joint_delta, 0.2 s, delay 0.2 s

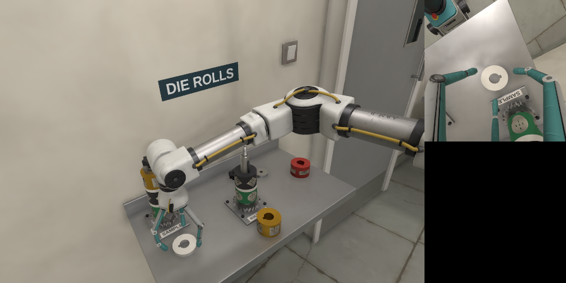R joints 96 -2 -103 80 94 -78 51, 579 174 840, 0 0 -100, 86 51 0, 97, tips 0 -55 200, 48 28 199, -48 28 199. Torso joints 307. Base. Camera 67 322 1444, 76 -43 -48, -54 -84 -10

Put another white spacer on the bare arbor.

R495501496501494505501497t500502500i497499500m503498500 B500500500
